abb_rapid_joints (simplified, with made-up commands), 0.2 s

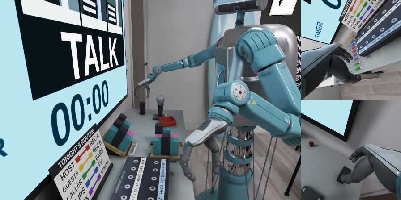R joints 59 58 -65 80 81 -38 19, 575 -332 135, -2 34 -94, 100 5 0, 58, tips 15 10 124, 21 83 125, 4 83 125. L joints -20 23 45 135 19 -87 -2, 266 541 165, -14 32 -94, -92 -40 0, 58, tips 15 -10 124, 21 -83 125, 4 -84 125. Torso joints 336. Base. Camera 343 987 482, 13 -95 -27, -99 -13 -1
T_ROB_R: MoveAbsJ [58.6,58.0,-65.3,80.0,81.0,-38.4,18.7], v10, fine, tool0;
T_ROB_R: g_MoveTo 57.9;
T_ROB_R: Set_thumb [15.2,10.4,123.8];
T_ROB_R: Set_index [21.1,83.5,125.0];
T_ROB_R: Set_middle [3.8,83.1,124.9];
T_ROB_L: MoveAbsJ [-20.4,22.9,45.0,134.5,19.0,-86.6,-2.2], v10, fine, tool0;
T_ROB_L: g_MoveTo 58.1;
T_ROB_L: Set_thumb [15.3,-10.4,124.4];
T_ROB_L: Set_index [21.1,-83.5,125.2];
T_ROB_L: Set_middle [4.2,-83.7,125.3];
Set_torso [336.0];
Set_base [0.0,0.0,0.0];

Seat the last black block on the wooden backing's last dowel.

T_ROB_R: MoveAbsJ [57.2,58.5,-64.8,78.4,80.8,-36.5,19.7], v100, fine, tool0;
T_ROB_R: g_MoveTo 57.7;
T_ROB_R: Set_thumb [15.3,10.5,123.8];
T_ROB_R: Set_index [21.2,84.1,125.4];
T_ROB_R: Set_middle [4.6,83.4,124.7];
T_ROB_L: Set_thumb [15.4,-10.3,124.4];
T_ROB_L: Set_index [21.1,-83.9,125.6];
